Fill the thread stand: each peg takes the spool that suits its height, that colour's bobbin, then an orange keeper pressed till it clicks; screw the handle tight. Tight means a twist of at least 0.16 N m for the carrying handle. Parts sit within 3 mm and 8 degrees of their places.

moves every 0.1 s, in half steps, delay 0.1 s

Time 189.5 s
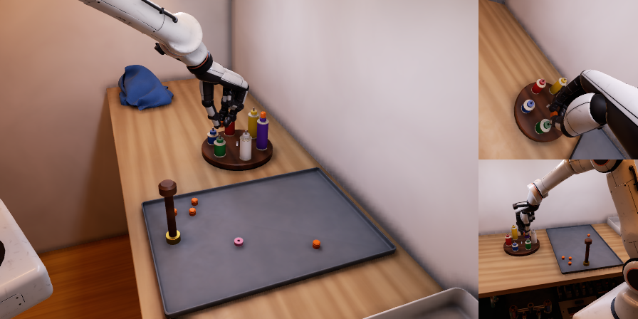C532 R491616494499600499573501568002t520555676i535581679m508577677r486561579l469559572e410506398

R472524549503498499500
R488528521
R497520501
R499508497
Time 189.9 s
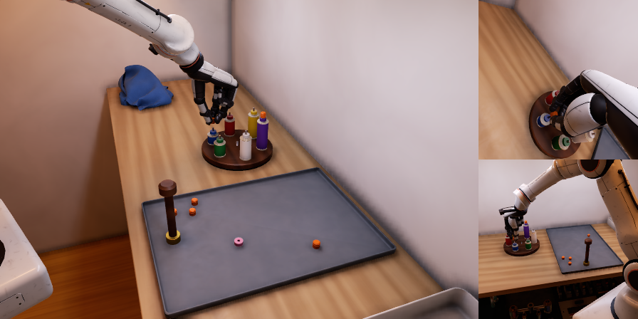C532 R485621506499600499572501569002t520555676i535581679m508577677r486561579l469559572e410510405

Rt504513496i497488496
hold
hold
hold
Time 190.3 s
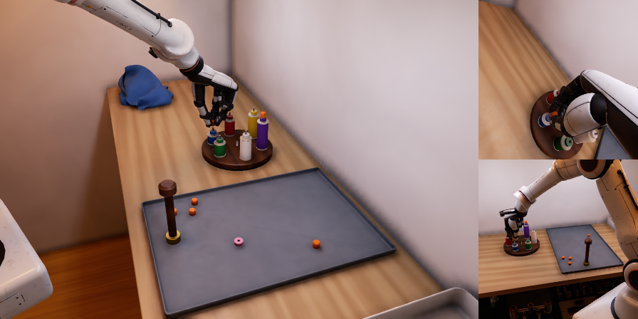C532 R485623506499600500572501570002t521555676i535581679m508577677r486561579l469559572e410510405

hold
R500498496
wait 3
R501498498
R501502498
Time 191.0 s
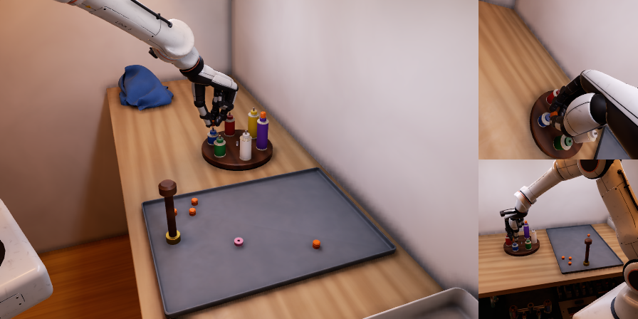C532 R485623505499600500572500570002t521555676i535581679m508576677r486561579l469559572e410510405

R501504498
R499506497
R499506497
R499508497
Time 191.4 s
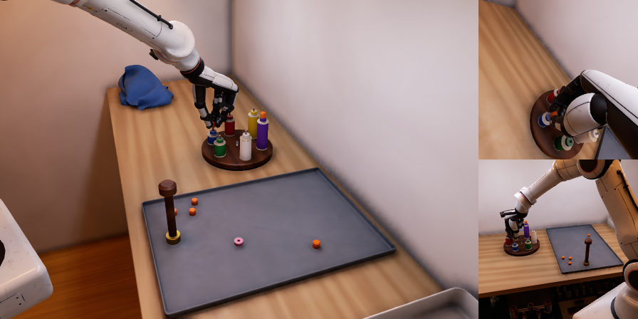C532 R485624506499600500572500570002t521555676i535581679m508576677r486561579l469559572e411511406

R499506497
R499506497t504513496i496487495m500498499
R499504497
hold
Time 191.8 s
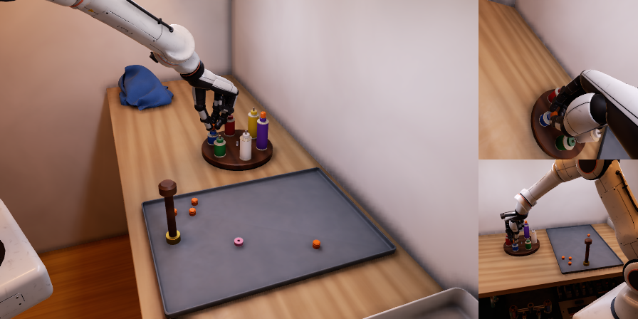C532 R485626506499600500572501570003t521555676i534581679m508576677r486561579l469559572e411511406

hold
Ri498488496
hold
R501500498t505521493i496483494m500495498r500500501l501500501
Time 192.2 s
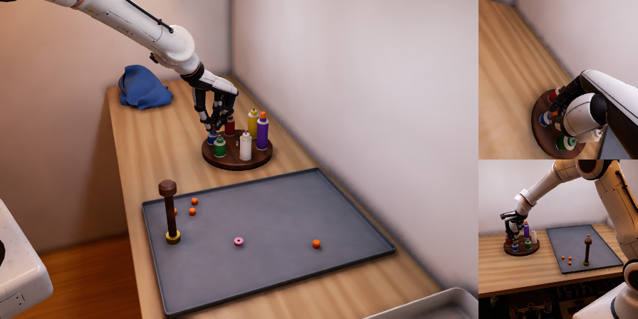C532 R485626506499600500572500570003t521555676i534581679m508576677r486561579l469559572e411511406

R501504498t506527489i495480491m500492496
R499508497
R499514497t506528489i496479491m500492496r499501499
R499520497m500493497
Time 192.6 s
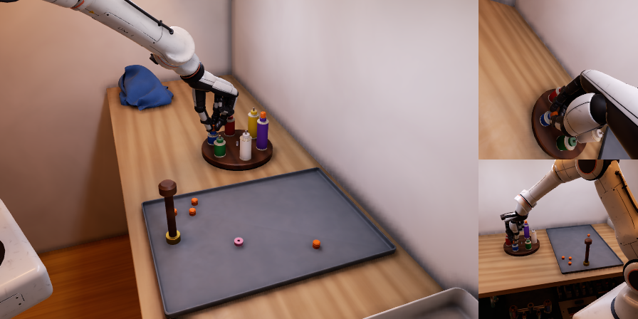C532 R485627506500600500572500570001t521555676i534581678m509575676r486560580l469559573e411511407

R500524496
R500524496
R499526497497500501500t504529489i496484495m499491496
R499520497
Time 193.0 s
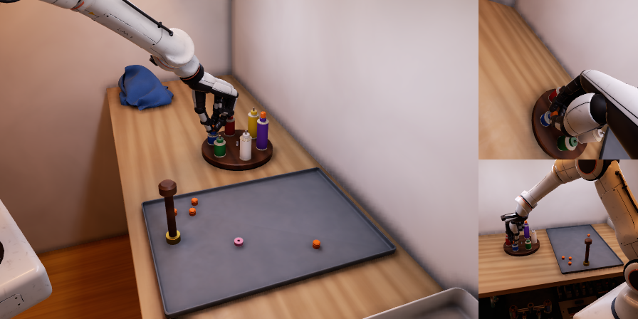C532 R485627506500600501572499570001t521555676i535580678m509574675r485561580l469559573e412512407

R500510496
R500498496
R501492498
R503490499i495481492m500499500
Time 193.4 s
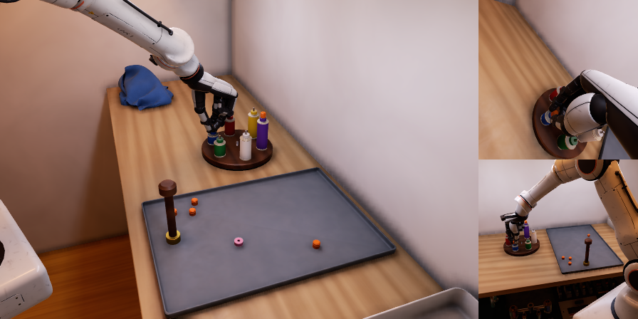C532 R485627505499600500572501569000t520557676i535581679m508567673r485561580l469559573e411512407

hold
hold
R499498497500500500500
hold
Ri495480492m500501500
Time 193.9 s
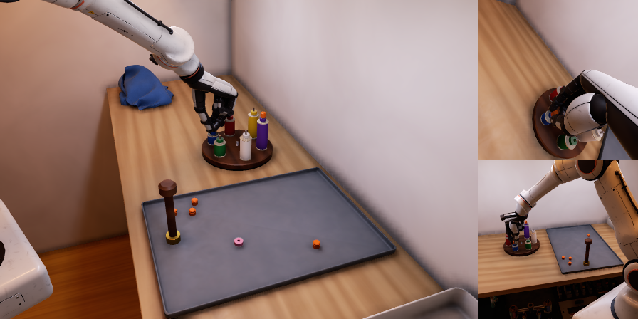C532 R485627505499600499572501570000t519558676i535582679m508567673r485561580l469559573e411512407

hold
R499498497
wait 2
Rt506524490m500501501
Rt506522490m500502501r500500499l500500499
R503496499t504509496i498490497m499502501l499500500
R504492500t501497500i500501500m499503501r501500500
